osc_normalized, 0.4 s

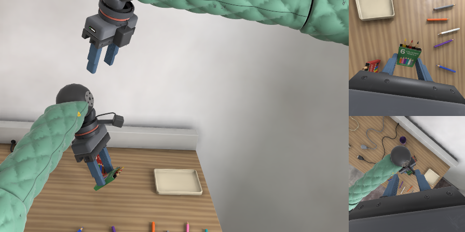R 781 -398 384, 34 -8 -94, 7 -99 11, 45. L 773 -420 74, -37 -17 -91, -41 91 0, 48. Camera 180 185 697, 49 -74 -46, -79 -60 13

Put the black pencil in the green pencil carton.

[0.000, 0.000, 0.000, 0.000, 0.000, 0.000, 0.19, -0.027, -0.046, -0.030, 0.067, -0.237, -0.395, 0.18]
